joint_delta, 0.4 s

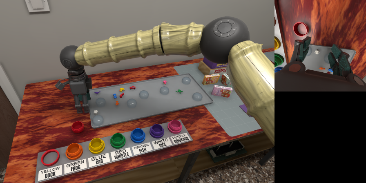R joints 112 3 59 72 -59 -71 -20, 837 152 78, 1 -1 -100, 98 -21 1, 66. Torso joints 507. Camera 238 147 647, 70 -29 -66, -35 -94 3

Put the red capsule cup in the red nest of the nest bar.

R522483501572506529602500
